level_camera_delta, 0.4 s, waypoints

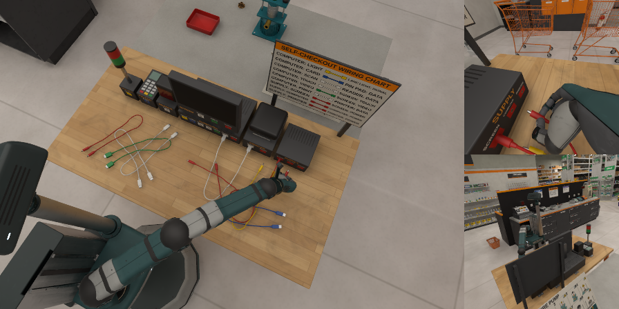R 227 1202 347, 1 73 68, 82 38 -42, 0, tips 17 36 106, 18 57 108, 6 45 63. Base. Camera 2088, 0 94 35, 100 0 0

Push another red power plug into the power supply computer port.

R509509517500499500500t503516490i504484490m500500500 B500500500
